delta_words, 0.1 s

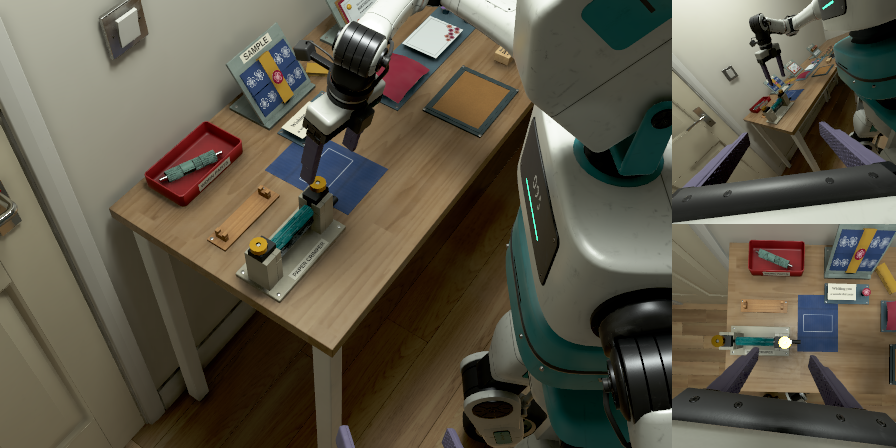R -13 942 865, -17 98 12, 67 3 74, 91. L 74 897 364, -21 37 90, 95 30 10, 128. Base. Camera 1956, 0 79 61, 100 0 0

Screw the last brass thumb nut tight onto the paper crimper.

R right 10 up 5 near 6 tipaway 1 tipleft 1 open 10 L right 0 B500500500
